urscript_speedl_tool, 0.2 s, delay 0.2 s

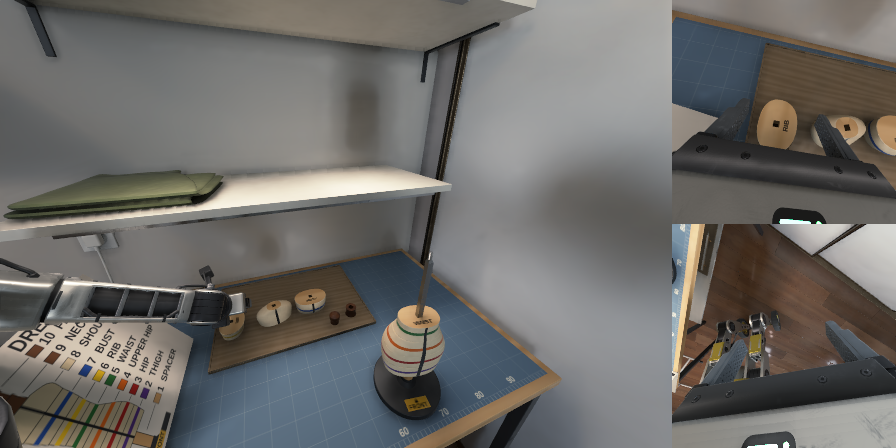R 414 247 -32, 0 100 0, 88 0 -47, 110. L -299 469 480, -21 69 69, 96 0 29, 92. Base. Head 28 24. Camera 1308, 0 41 91, 100 0 0

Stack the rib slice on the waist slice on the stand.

speedl(in_tool([0.000, 0.000, 0.000, 0.00, 0.00, 0.00]), a=5) # right
rq_move(0) # right
speedl(in_tool([-0.079, 0.000, 0.080, 0.00, 0.00, 0.00]), a=5) # left
rq_move(41) # left
set_base([0.000, 0.000, 0.00])
set_head([0.00, 0.00])
